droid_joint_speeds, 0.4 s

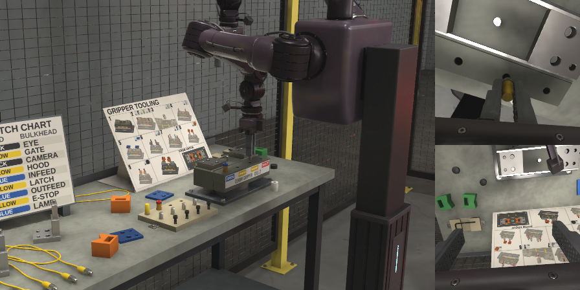R joints 139 15 -129 83 -75 49 148, 530 -124 400, 0 0 -100, 0 100 0, 110. L joints 97 1 -111 98 -69 4 21, 380 -56 121, 0 0 -100, 26 -96 0, 13. Torso joints 840. Base. Camera -737 1559 657, 59 -76 -25, -79 -62 1

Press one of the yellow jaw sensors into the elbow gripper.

[0.00, 0.00, 0.00, 0.00, 0.00, 0.00, 0.00, 0.00, 0.00, 0.01, 0.00, 0.01, 0.00, -0.01, 0.00, 1.00, 0.000, 0.000, 0.000, 0.000]
